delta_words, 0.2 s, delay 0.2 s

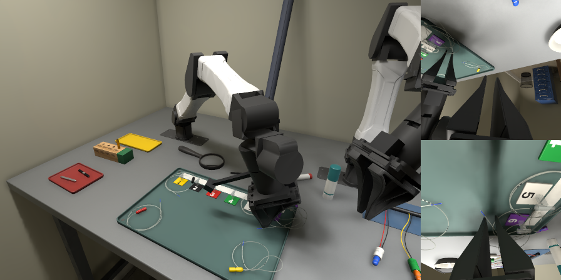R 115 406 392, 40 91 -7, 18 0 98, 13. L 265 296 308, -57 81 -14, 21 -2 -98, 14. Camera 422, 0 46 89, 100 1 0

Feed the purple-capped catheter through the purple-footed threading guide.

R right 3 up 1 away 1 tipaway 0 open 4 L right 0
